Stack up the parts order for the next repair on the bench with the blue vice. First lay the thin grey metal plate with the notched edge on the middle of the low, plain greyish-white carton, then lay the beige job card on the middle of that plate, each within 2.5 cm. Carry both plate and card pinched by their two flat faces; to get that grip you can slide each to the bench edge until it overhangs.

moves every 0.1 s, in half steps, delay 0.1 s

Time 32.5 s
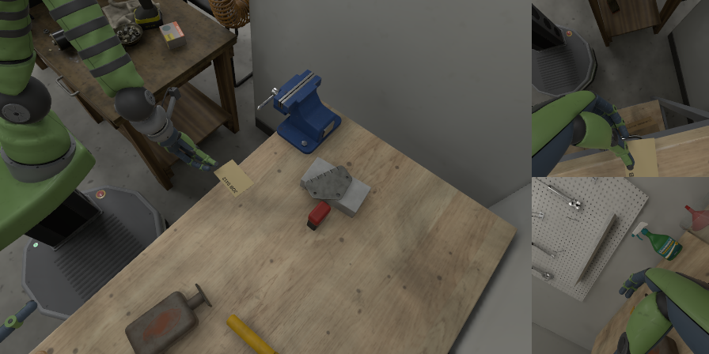C562 R413631245587502549549502413118t515472641i523610644m506610644e295558240 L458682355579554471550416478026t515480647i523439644m506439644e389552400

L492524502
L496512500497498499500
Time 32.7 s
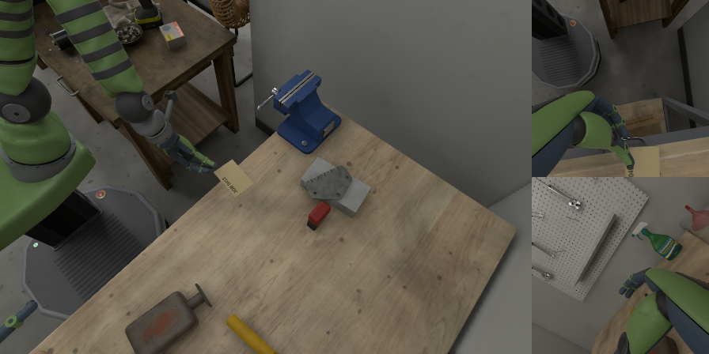C562 R413631245587502549549502413118t515472641i523610644m506610644e295558240 L457684355580553471550415481026t515480647i523439644m506439644e392554401

hold
L498498501
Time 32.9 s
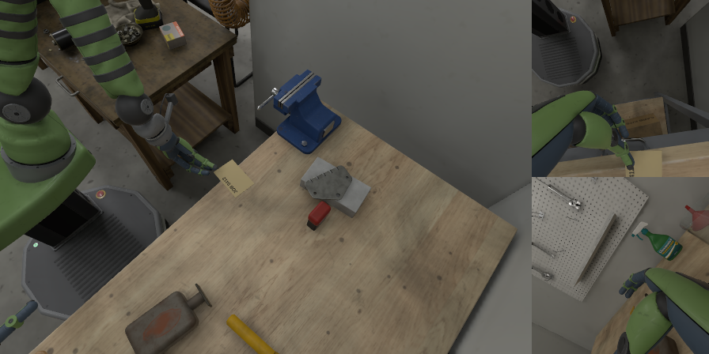C562 R413631245587502549549502413118t515472641i523610644m506610644e295558240 L457686355580553472550415482026t515480647i523439644m506439644e392554401

hold
hold
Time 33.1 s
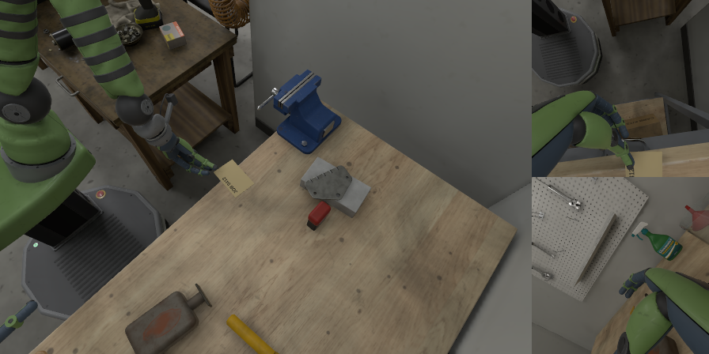C562 R413631245587502549549502413118t515472641i523610644m506610644e295558240 L457685355580553472550415482026t515480647i523439644m506439644e392554401

L504500500498500496500t500497500i500503500m500503500
L514502497498500492500i500503499m500501499
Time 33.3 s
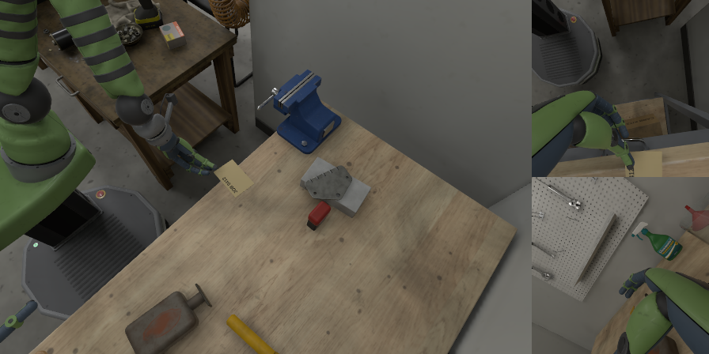C562 R413631245587502549549502413118t515472641i523610644m506610644e295558240 L458685355580553472550415482025t515479647i523439644m506439644e392554401

L526504494495500485500t500499500i500502500m500502500
L533504490493502481500t500499500i500502500m500501500
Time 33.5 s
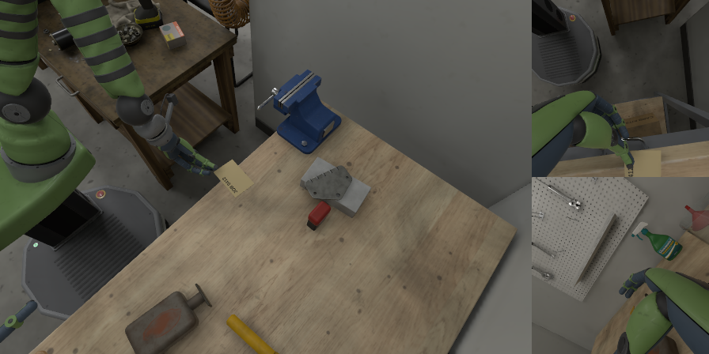C562 R413631245587502549549502413118t515472641i523610644m506610644e295558240 L460686354582550471547413483022t515478647i523441643m506440643e394555402

L531502491493502481500t500495500i499503499m500502500
L525500492495502485500t500496500i500504500m500504500
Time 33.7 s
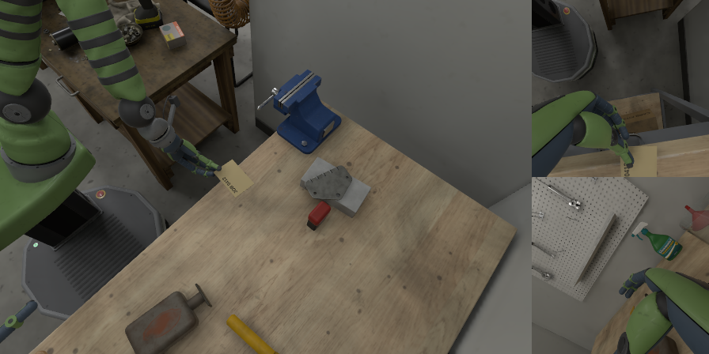C562 R413631245587502549549502413118t515472641i523610644m506610644e295558240 L462686354584546470543411484021t515477647i523442644m506441644e397557403

Lt500496499i500504500m500505500
L505498497t500496499i500503500m500505500
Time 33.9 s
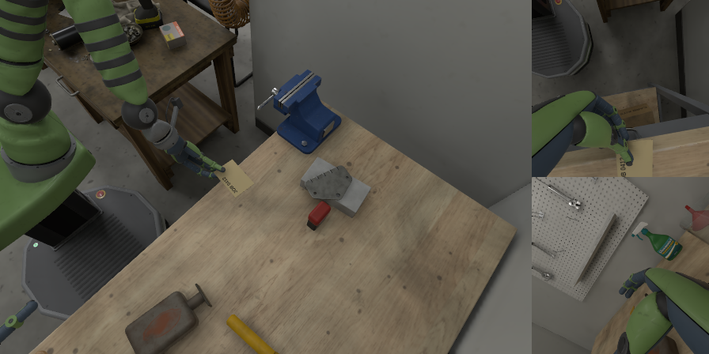C562 R413631245587502549549502413118t515472641i523610644m506610644e295558240 L465686353586541469539409485014t515474647i523445644m506445644e399559404

Lt500496499i500505500m500505500
Lt500495499m500505500
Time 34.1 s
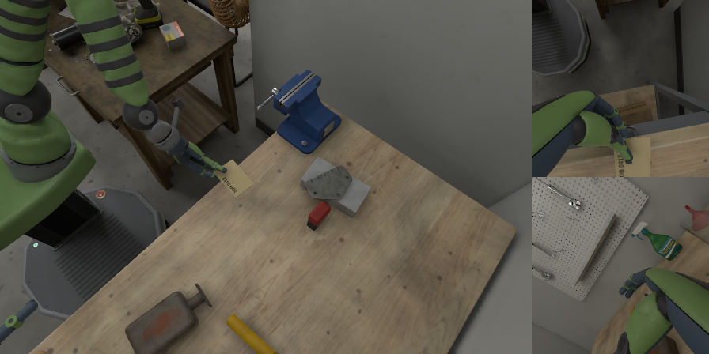C562 R413631245587502549549502413118t515472641i523610644m506610644e295558240 L465686353586541469538409486009t515471646i523447643m506447643e399559404

Lt500495499i500504500m500505500
Lt500495499i500505500m500505500
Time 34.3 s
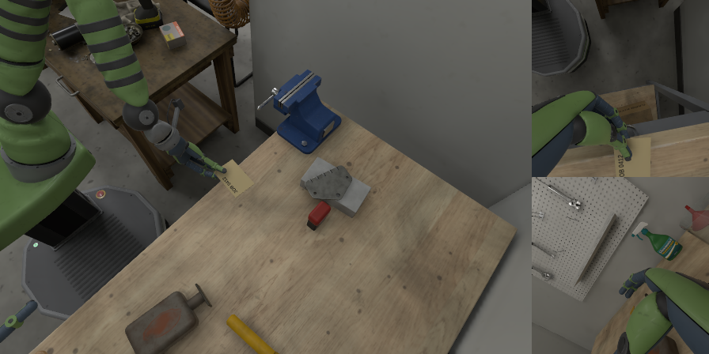C562 R413631245587502549549502413118t515472641i523610644m506610644e295558240 L465686353586541469538409486002t515467646i523450644m506450644e399559404

Lt500499500i500501500m500501500
Lt500496500i499503499m500501499
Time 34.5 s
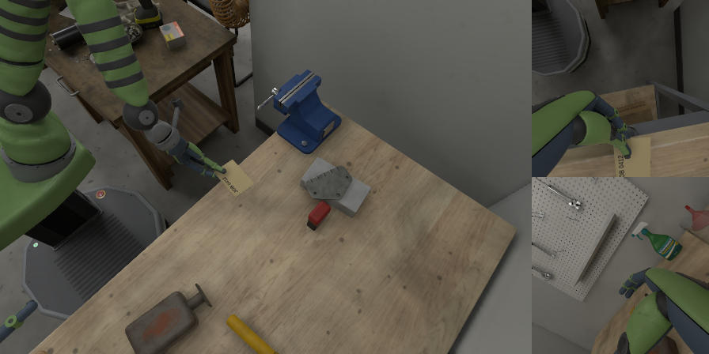C562 R413631245587502549549502413118t515472641i523610644m506610644e295558240 L465686353586541469538409486000t516466646i524451644m506451644e399559404

Lt500492500i498504497m500502498
Lt500489499i499505497m500503498
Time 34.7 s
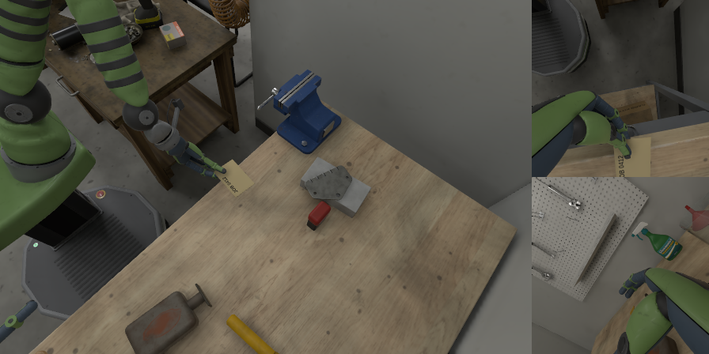C562 R413631245587502549549502413118t515472641i523610644m506610644e295558240 L465686353586541469538409486000t515465646i523451644m506451644e399559404

L498492501
L501482497t501490499i499505498m499504498
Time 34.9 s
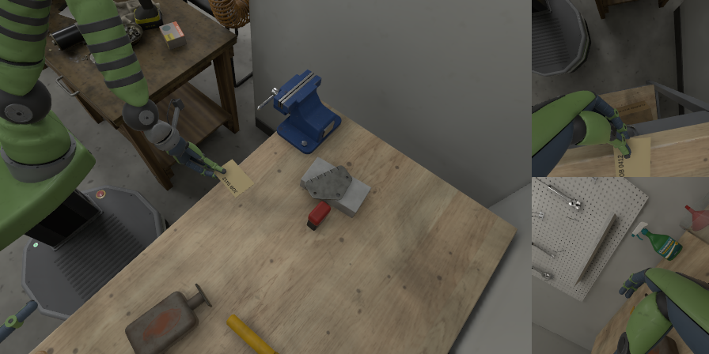C562 R413631245587502549549502413118t515472641i523610644m506610644e295558240 L465686353586541469538409486000t515465646i523451643m506451644e399559404

L510464493500494500500
L524448486499488498500
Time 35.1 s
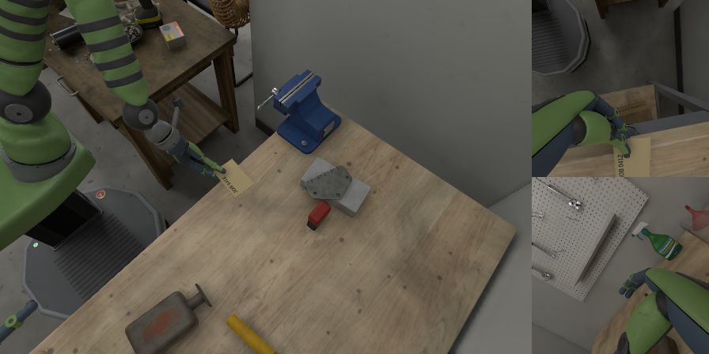C562 R413631245587502549549502413118t515472641i523610644m506610644e295558240 L465684352586541469538409486000t515464646i523451643m506451644e397557403

L546436475499474498500
L566434466500462496500
